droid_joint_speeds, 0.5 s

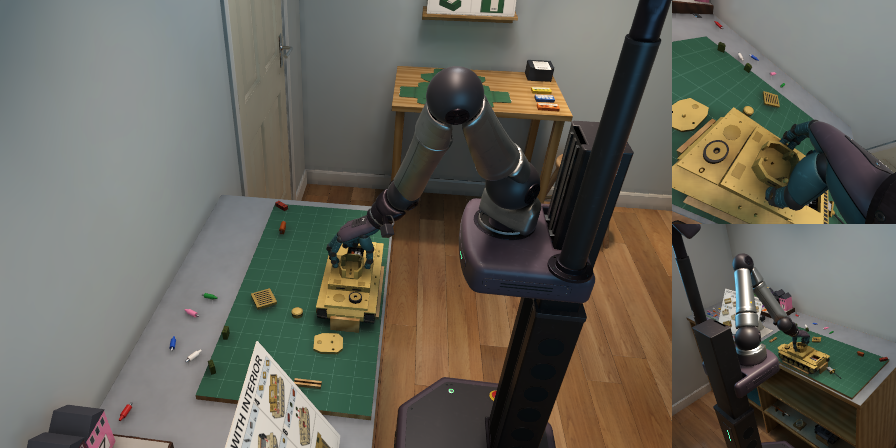R joints -45 41 -45 140 -32 -35 52, 414 30 117, 1 1 -100, 100 -1 1, 64, tips 15 8 124, 24 86 126, 6 87 125, -10 42 59, -22 40 53. Torso joints 801. Base. Camera 291 1112 1010, 12 -81 -58, -99 -15 0

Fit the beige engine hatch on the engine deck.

[-0.05, -0.26, -0.02, -0.08, -0.10, 0.36, 0.09, 0.30, 0.000, -0.003, 0.000, -0.002, 0.004, 0.000, 0.000, 0.003, 0.000, 0.000, -0.003, 0.010, 0.001, -0.001, 0.008, 0.000, 0.000, 0.000, 0.000]
